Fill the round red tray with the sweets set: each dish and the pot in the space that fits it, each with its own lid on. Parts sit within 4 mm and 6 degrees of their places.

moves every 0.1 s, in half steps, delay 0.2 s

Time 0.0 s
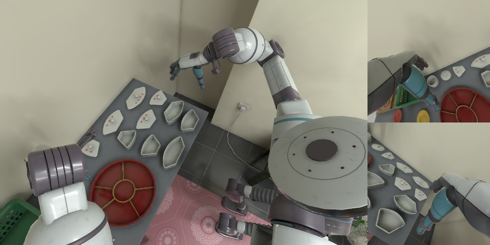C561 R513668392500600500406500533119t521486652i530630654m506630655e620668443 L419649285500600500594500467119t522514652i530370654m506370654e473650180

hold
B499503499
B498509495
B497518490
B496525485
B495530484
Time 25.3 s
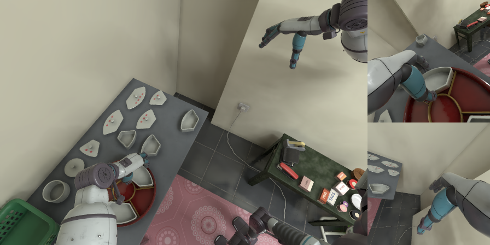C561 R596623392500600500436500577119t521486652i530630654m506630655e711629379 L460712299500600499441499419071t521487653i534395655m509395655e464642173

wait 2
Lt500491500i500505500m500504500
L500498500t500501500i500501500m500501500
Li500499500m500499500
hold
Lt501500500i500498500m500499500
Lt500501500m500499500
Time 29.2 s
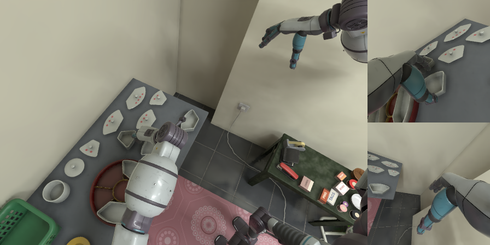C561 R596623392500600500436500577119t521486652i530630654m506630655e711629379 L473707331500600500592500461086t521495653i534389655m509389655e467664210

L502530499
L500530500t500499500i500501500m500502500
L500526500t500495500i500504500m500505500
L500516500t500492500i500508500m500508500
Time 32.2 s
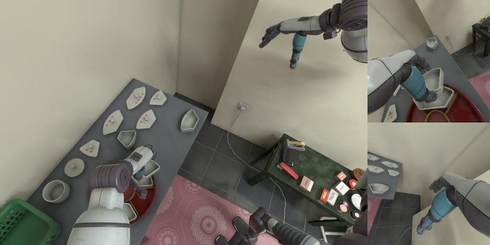C561 R596623392500600500436500577119t521486652i530630654m506630655e711629379 L470698300499600501451500413071t521488653i534397655m509396655e465638167

L496500450498580497500e492506531
L496500450497580499500
L494498449497580499500
L495498451497580499500
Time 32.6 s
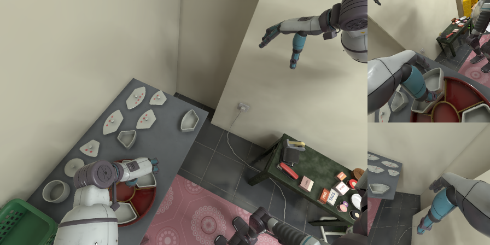C561 R596623392500600500436500577119t521486652i530630654m506630655e711629379 L469699289500600502412501453071t521488653i534397655m509396655e464640171

L495498451496580500500e490498537
L498500452496578500500e490492533
L496504457496570500500e493496526
L498510463496556500500
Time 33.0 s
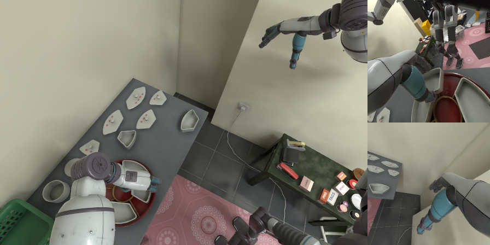C561 R596623392500600500436500577119t521486652i530630654m506630655e711629379 L468698278500600502400500508071t521488653i534397655m509396655e463640177

L498512475498540501500
L499514484497524499500
hold
hold
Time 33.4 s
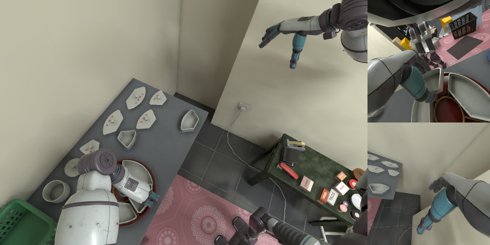C561 R596623392500600500436500577119t521486652i530630654m506630655e711629379 L468701273501600501407500538071t521488653i534396655m509396655e462641179

L500500500498500501500t500482498
L500500500
hold
hold
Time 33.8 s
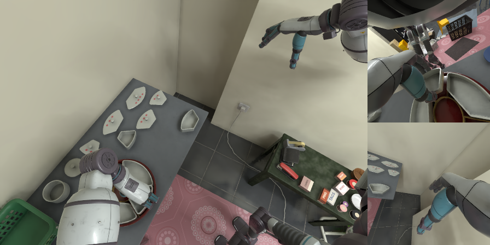C561 R596623392500600500436500577119t521486652i530630654m506630655e711629379 L468701272500600500408501539071t521488653i534396655m509396655e462641180

L500504500
L500512500
L500522500500502500500
L500528500
L500532500
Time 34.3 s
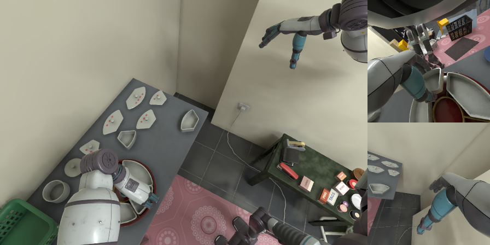C561 R596623392500600500436500577119t521486652i530630654m506630655e711629379 L468703272500600500408501539071t521488653i534396655m509396655e462642180

L500532500
L500526500
L500518500
L500510500
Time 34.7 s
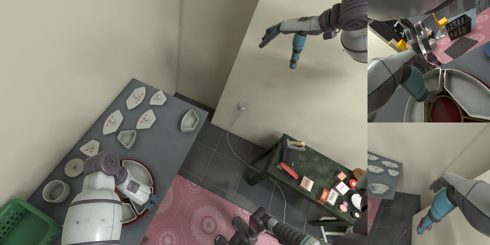C561 R596623392500600500436500577119t521486652i530630654m506630655e711629379 L468710272501600499408501539071t521488653i534396655m509396655e463644181

hold
L500500500
hold
hold
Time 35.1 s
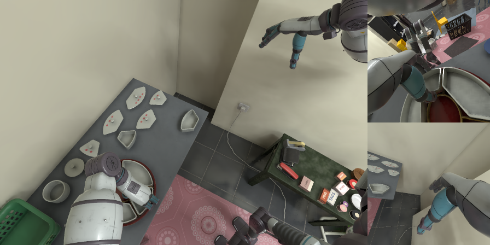C561 R596623392500600500436500577119t521486652i530630654m506630655e711629379 L468712272500600500408500540071t521488653i534396655m509396655e463645181

Lt500491500i499504500m500505500
L500498500t501500500i500501500m500501500
Lt500501500i500499500m500499500
hold
Lt499500500i500499500m500499500
Lt500501500i500498500m500499500
Lt500505500i500495500m500495500
Lt500507500i500494500m500494500
Lt500505500i500496500m500496500
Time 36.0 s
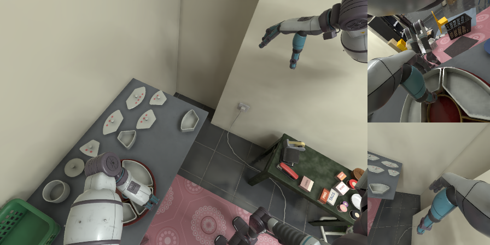C561 R596623392500600500436500577119t521486652i530630654m506630655e711629379 L468712272500600500408500539077t521491653i534393655m509393655e463645181

L501492502500498500500t500501500
L500482504500496500500
L496468512501486502500e497486499
L492460521501472502500e497480495
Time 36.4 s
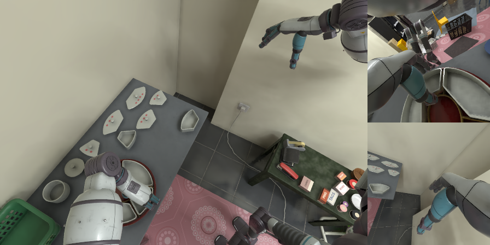C561 R596623392500600500436500577119t521486652i530630654m506630655e711629379 L468710273500600500408500538086t521495653i534389655m509389655e463644181

L487464535500454500500
L483482544500438500500
L480496553502428499500
L479500556502424499500
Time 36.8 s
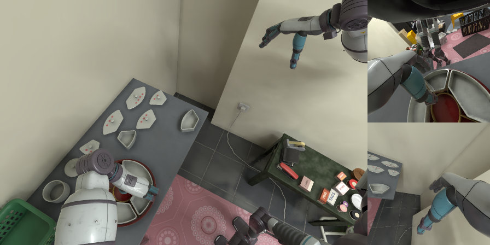C561 R596623392500600500436500577119t521486652i530630654m506630655e711629379 L466703280499600499400499509085t521495653i534389655m509389655e462642180

L477500557502422499500e503494482
L477500557503422501500e504492476
L477500557503422501500e504492476
L480500558503422501500
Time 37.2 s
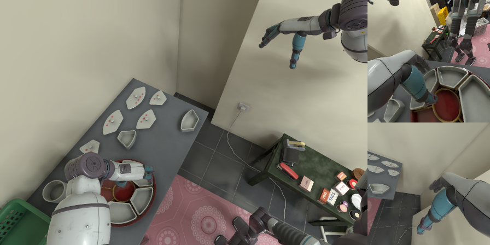C561 R596623392500600500436500577119t521486652i530630654m506630655e711629379 L461703292500600499411499455085t521495653i534389655m509389655e463642178

L480500558504422502500
L479500556504422502500
L479500556504422502500
L481500555503424501500e499492498
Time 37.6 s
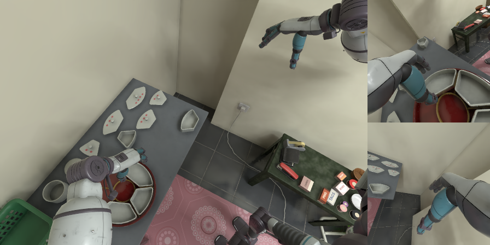C561 R596623392500600500436500577119t521486652i530630654m506630655e711629379 L456703304500600498449499414085t521495653i534389655m509389655e463641175

L482500554503426501500e496492509
L482500554502428503500e497508518
L482502554502428503500e500528526
L481502555502428503500e500536540
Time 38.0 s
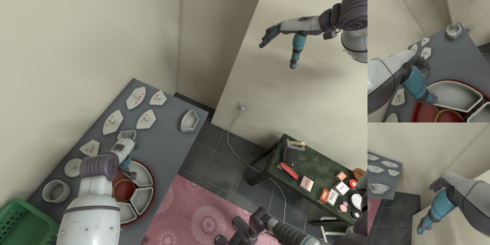C561 R596623392500600500436500577119t521486652i530630654m506630655e711629379 L452703315501600498500498400085t521495653i534389655m509389655e463641178

L482500557502426503500
L480500558500424504500
L480500558499422503500
L479500561499422503500
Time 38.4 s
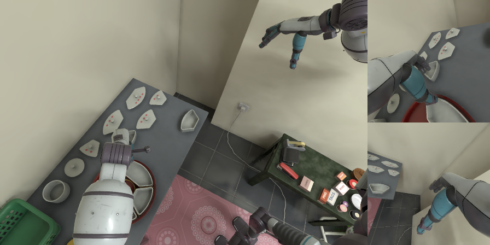C561 R596623392500600500436500577119t521486652i530630654m506630655e711629379 L448703326501600499551499414085t521495653i534389655m509389655e462648189

L480504558500424504500e506532606
L483508551499432506500e509526603
L486512542498444504500e512522590
L491516530498462504500
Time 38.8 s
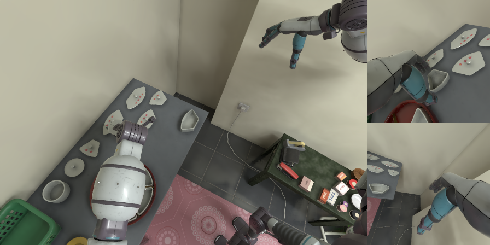C561 R596623392500600500436500577119t521486652i530630654m506630655e711629379 L444704338502600501588499452085t521495653i534389655m509389655e463654209

L494516516498478504500
hold
L501502502
hold
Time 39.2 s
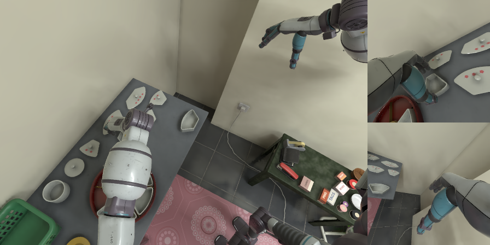C561 R596623392500600500436500577119t521486652i530630654m506630655e711629379 L442707342501600500595499470085t521495653i534389655m509389655e465657218

L500502500500500500500
hold
hold
hold
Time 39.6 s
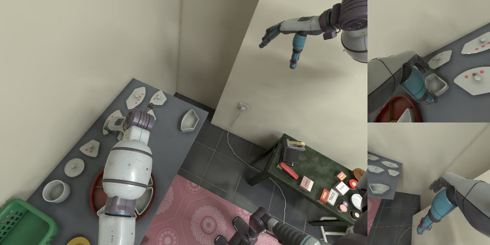C561 R596623392500600500436500577119t521486652i530630654m506630655e711629379 L442707342500600500595500470085t521495653i534389655m509389655e465657218

L500510500
L499522498501498502500
L500530500
L500528500t500498500m500502499
L500524500t500494500i500503499m500505499
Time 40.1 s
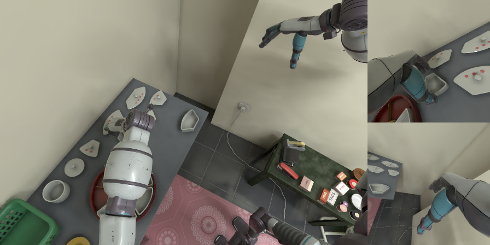C561 R596623392500600500436500577119t521486652i530630654m506630655e711629379 L442710342500600500596501471085t521495653i534389655m509389655e466659218

L500518500t500491500i500507500m500508500
L500508500t500489500i500510500m500510500
Lt500490500i500511500m500500501
Lt500498500i499500500m500501500
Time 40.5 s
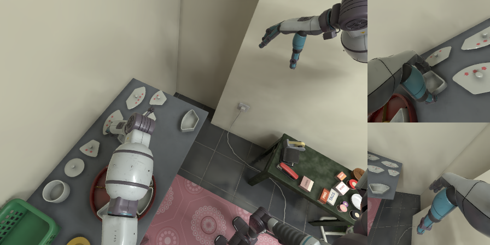C561 R596623392500600500436500577119t521486652i530630654m506630655e711629379 L442714342500600500596500471075t521489653i534394655m509394654e466661218

Lt501491500i499502500m500504499
Lt501485499i499505499m500508498
Lt501483499i499508500m500509499
Lt501482499i499509500m500509499
Lm499510499
L500498500500502500500
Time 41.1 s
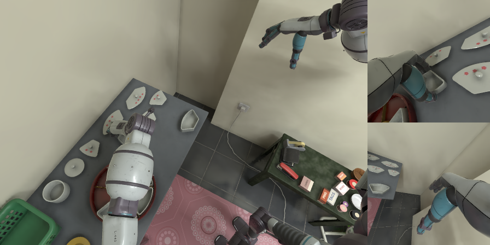C561 R596623392500600500436500577119t521486652i530630654m506630655e711629379 L442714342500600500596500471072t521488653i533396655m509395654e466661218

L498488494500508500500
L496474483500518500500
L490450466500534500500e480460439
L488434451499550498500e476446414
L483434437501564497500e480442391
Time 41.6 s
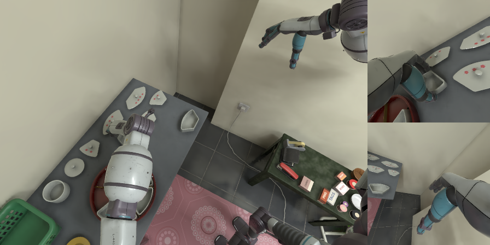C561 R596623392500600500436500577119t521486652i530630654m506630655e711629379 L442711340499600500592500462072t521488653i533396655m509396655e464657211

L484448430501574497500e489446383
L481468426502576499500e497452388
L482488428502576499500e501456402
L483500433501572497500e503458420
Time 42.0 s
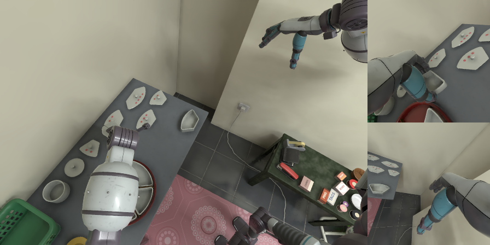C561 R596623392500600500436500577119t521486652i530630654m506630655e711629379 L439699327499600499565500424072t521488653i533396655m509396655e462646189

L482498438502568496500e504466440
L485498439502566496500
L483500437501564497500
L483500437499566498500
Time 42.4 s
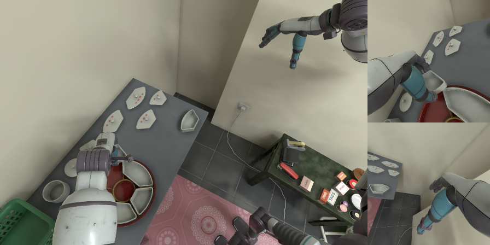C561 R596623392500600500436500577119t521486652i530630654m506630655e711629379 L436698313499600500519500402072t521488653i533396655m508396655e463639176

L483500437499568498500
L483500433499572498500t500482499i500508500m500509499
L482500431498576497500
L482502428498578497500e495506525
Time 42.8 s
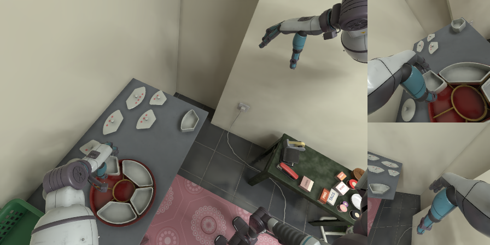C561 R596623392500600500436500577119t521486652i530630654m506630655e711629379 L432698300498600500471500404072t521488653i533396655m508396655e464639172

L482500428498578497500e492500531
L484500430497576499500
L486504438497570499500
L487508446496560498500e494494528
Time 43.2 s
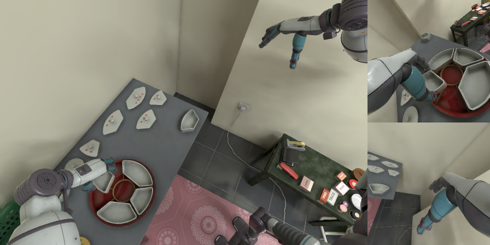C561 R596623392500600500436500577119t521486652i530630654m506630655e711629379 L429698285499600501425500434072t521488653i534396655m509396655e463640176

L491512463496542498500
L495516477497526499500
L500512488496512500500
hold
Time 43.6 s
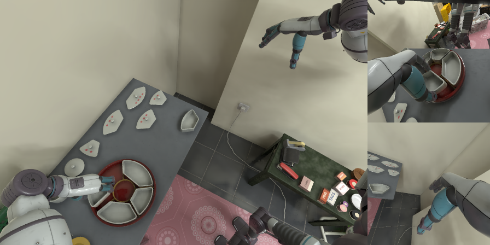C561 R596623392500600500436500577119t521486652i530630654m506630655e711629379 L427700275500600502406500466072t521488653i534396655m509396655e462640180

hold
hold
L500500500
hold
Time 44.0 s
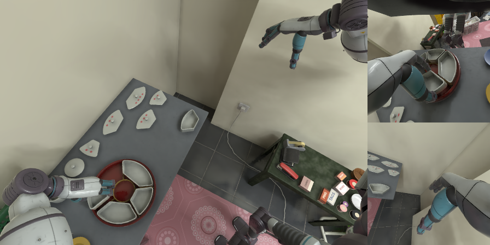C561 R596623392500600500436500577119t521486652i530630654m506630655e711629379 L427701274500600500405500469072t521488653i534396655m509396655e462640180

hold
L500506500
L499512498
L499522498
L500528500
L501534502
